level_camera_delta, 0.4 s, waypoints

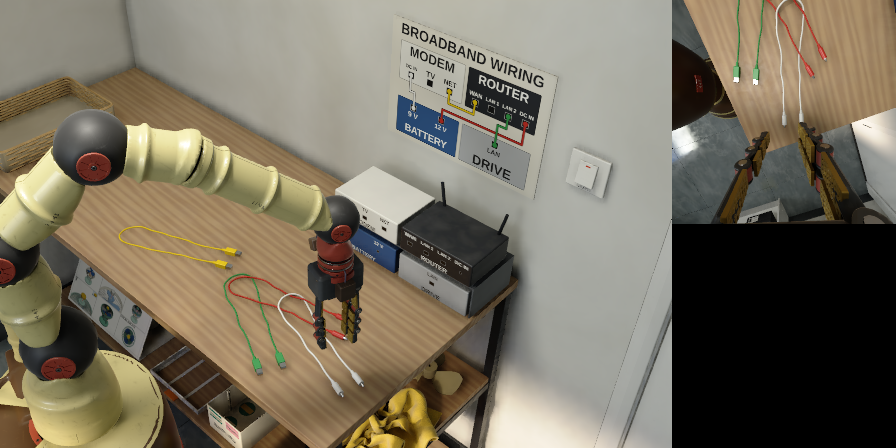R 5 1116 1062, 0 100 0, 88 0 48, 46. Camera 1277, 0 62 78, 100 0 0

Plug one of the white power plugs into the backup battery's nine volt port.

R500596500
